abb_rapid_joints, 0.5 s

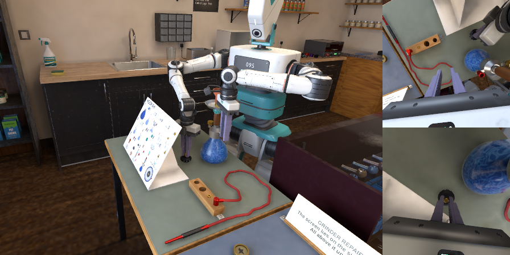R joints 82 22 -106 85 -96 71 -129, 477 -88 40, 0 0 -100, -25 97 0, 15. L joints 95 33 -90 99 -85 92 -144, 460 129 218, -1 0 -100, -49 -87 0, 28. Torso joints 381. Base. Camera 1220 720 687, -63 -66 -42, -73 68 3
T_ROB_R: MoveAbsJ [82.2,21.7,-105.5,85.1,-95.7,71.1,-129.4], vmax, fine, tool0;
T_ROB_R: g_MoveTo 14.7;
T_ROB_L: MoveAbsJ [95.0,33.0,-90.4,98.6,-85.3,91.8,-143.8], vmax, fine, tool0;
T_ROB_L: g_MoveTo 27.8;
Set_torso [381.0];
Set_base [0.0,0.0,0.0];

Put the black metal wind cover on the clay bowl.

T_ROB_R: MoveAbsJ [85.3,22.7,-103.9,87.1,-93.5,74.1,-129.7], vmax, fine, tool0;
T_ROB_R: g_MoveTo 8.9;
Set_base [0.2,-0.1,0.0];
